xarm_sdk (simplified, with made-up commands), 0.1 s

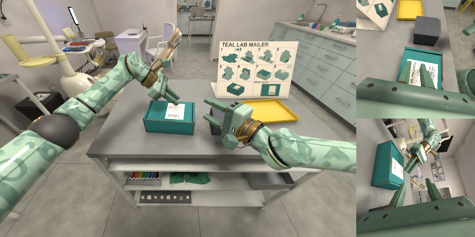R 510 -95 1030, 78 62 -10, 8 6 99, 51. L 642 9 973, 2 -72 -70, -99 9 -12, 23. Base. Head 0 43. Camera 185 0 1293, 73 0 -68, 0 -100 0
right.set_servo_cartesian([509.5, -95.2, 1029.7, 96.0, 0.0, 128.3])
right.set_gripper_position(394)
left.set_servo_cartesian([641.8, 9.1, 972.5, -170.0, -44.9, -102.3])
left.set_gripper_position(178)
base.move(0.0, 0.0, 0.0)
head.move(0.1, 43.0)

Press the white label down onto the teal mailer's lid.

right.set_servo_cartesian([509.9, -95.1, 1029.3, 95.8, 0.1, 128.3])
left.set_servo_cartesian([631.1, 10.0, 969.1, -178.4, -45.4, -96.3])
base.move(0.2, 0.0, 0.0)
